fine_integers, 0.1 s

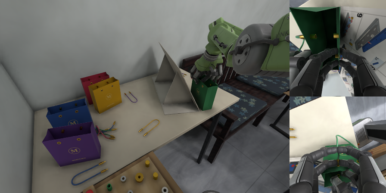R 472 -328 128, -16 8 -98, -87 46 17, 0, tips 18 -7 131, 18 4 131, -18 10 130, -18 -8 130. L 508 -258 139, 30 -16 -94, 49 87 1, 0, tips 19 7 147, 18 -5 145, -18 -3 145, -18 9 146. Base. Camera 178 370 509, 63 -50 -59, -63 -77 -2
47159,-32833,12804,15705,-26022,-2257,0,1810,-713,13077,1842,437,13147,-1842,960,12999,-1842,-817,12997,50758,-25844,13873,7197,27092,-1136,0,1852,691,14695,1842,-516,14545,-1842,-325,14543,-1842,914,14638,0,0,0

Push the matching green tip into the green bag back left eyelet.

47057,-32921,12585,15716,-26018,-2328,15,1817,1390,11287,1842,-2610,10250,-1842,-2042,10550,-1842,2132,10498,50466,-26382,13898,7237,27084,-1270,0,1842,-1132,13791,1842,1385,13445,-1842,1182,13740,-1842,-1365,13488,3,1,0
